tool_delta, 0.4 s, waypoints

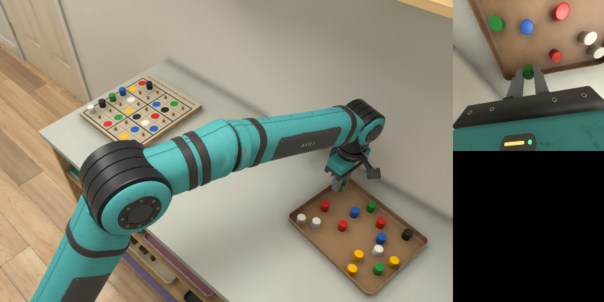R 302 834 663, 0 100 0, -78 0 -62, 20. Camera 886, 0 73 69, 100 0 0

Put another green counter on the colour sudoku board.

R353544471500499504491
